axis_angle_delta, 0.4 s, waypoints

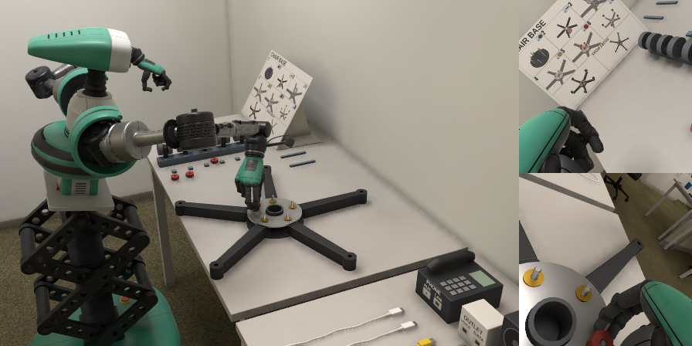R 469 -313 63, 2 -1 -100, -61 -79 -1, 21, tips 14 29 124, 23 65 125, 6 65 125, -10 43 56, -22 42 51. L 356 463 182, 1 1 -100, -97 26 -1, 21, tips 17 -22 107, 17 -72 108, 7 -44 75, -9 -40 66, -22 -39 60. Base. Camera -54 -1736 954, 31 83 -46, 93 -37 -3

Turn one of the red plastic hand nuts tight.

right position: 0.0 0.0 0.1; rotation: 0.35 0.35 0.87 0.2; gripper: 2.2; thumb: 0.0 -0.2 0.0; index: 0.0 0.2 0.0; middle: 0.0 0.1 0.0; ring: -0.1 0.0 0.0; little: 0.0 0.0 0.0
left position: 0.0 0.0 0.1; thumb: -0.1 -0.1 0.0; index: 0.0 0.1 0.0; middle: -0.1 0.0 0.0; ring: 0.0 0.1 0.0; little: 0.0 0.0 -0.1
